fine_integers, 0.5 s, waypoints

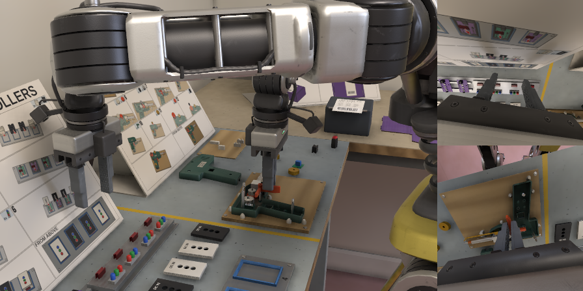R 300 -7 56, 0 0 -100, -30 95 0, 6. L 475 278 100, 0 0 -100, 11 -99 0, 52. Base. Camera -163 810 495, 54 -76 -36, -82 -58 -1
30003,-715,5571,4736,-31025,-11,647,47461,27818,9986,31368,1687,-37,5248,0,0,0

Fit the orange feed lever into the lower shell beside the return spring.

29942,-695,3972,4736,-31005,-7,14,47463,27822,10012,31368,1688,-38,5248,-23,0,1
